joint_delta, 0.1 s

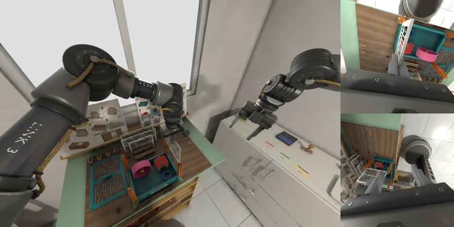R joints 124 57 -113 115 -72 28 16, 461 -325 1247, 0 31 -95, -71 -68 -22, 70. L joints 112 -11 -124 84 -54 25 30, 516 -36 1128, 0 0 -100, -41 91 0, 3. Torso joints 912. Base. Camera 136 -5 1619, 78 -4 -63, -6 -100 0

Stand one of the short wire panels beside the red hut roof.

R499500500499500500499500 L478496494491502484495497 B500500500
